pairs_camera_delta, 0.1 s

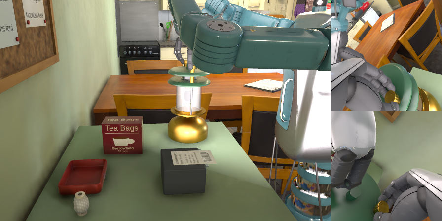R 80 -191 1047, 1 95 32, -100 -1 7, 17, tips 16 31 124, 24 63 125, 6 62 125. L 90 -154 936, 0 95 31, -33 29 -90, 17, tips 14 -31 124, 24 -63 125, 6 -63 125. Base. Camera 441, 0 -95 -32

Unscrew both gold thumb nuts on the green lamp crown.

R: position x=+1 y=+0 z=+0 rotation rx=-0.3 ry=-26.5 rz=-8.7 grip=-15 thumb thumb_x=+1 thumb_y=+18 thumb_z=-6 index index_x=-2 index_y=-11 index_z=-3 middle middle_x=+0 middle_y=-9 middle_z=-4 | L: position x=+1 y=+0 z=+0 rotation rx=+0.2 ry=-26.2 rz=-8.9 grip=-15 thumb thumb_x=+3 thumb_y=-16 thumb_z=-5 index index_x=-2 index_y=+7 index_z=-2 middle middle_x=-1 middle_y=+7 middle_z=-3 | base forward=+0 left=+0 turn_left=+0.0
